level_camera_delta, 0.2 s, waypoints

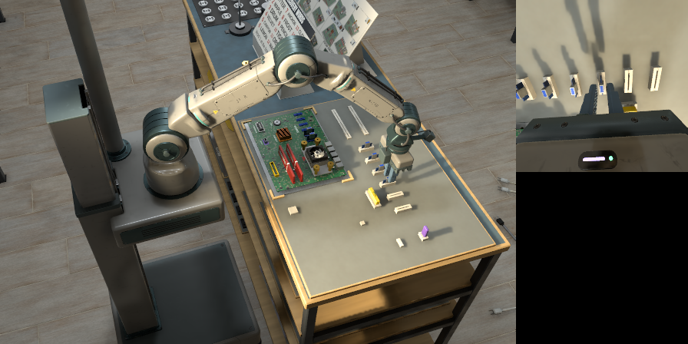R 377 1202 1042, 0 100 0, 29 0 -96, 16. Base. Camera 1257, 0 75 66, 100 1 0

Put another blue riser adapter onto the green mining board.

R499510501500500500500 B500500500
